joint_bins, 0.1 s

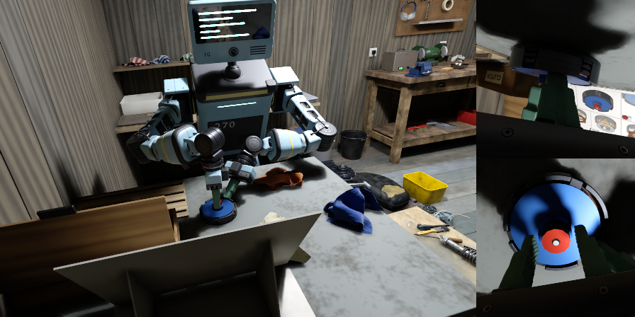R joints 105 28 -67 85 -106 103 150, 578 -163 55, 0 1 -100, -99 14 0, 42. L joints 96 14 -84 104 -156 56 -125, 536 -123 40, 59 -59 -55, 70 71 -1, 0. Torso joints 360. Base. Camera 1360 -221 558, -90 16 -42, 20 98 -7

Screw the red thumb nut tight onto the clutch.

129 128 126 128 130 127 98 97 128 128 128 128 128 128 128 0 128 128 128 128
